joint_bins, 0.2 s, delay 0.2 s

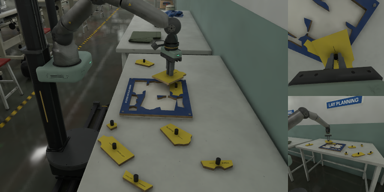R joints 32 47 23 73 -19 64 -41, 639 -208 75, 0 0 -100, -55 84 0, 13. Torso joints 493. Base. Camera 588 -1271 541, -6 87 -49, 100 7 0

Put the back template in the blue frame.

145 126 138 137 120 125 73 0 128 128 128 128
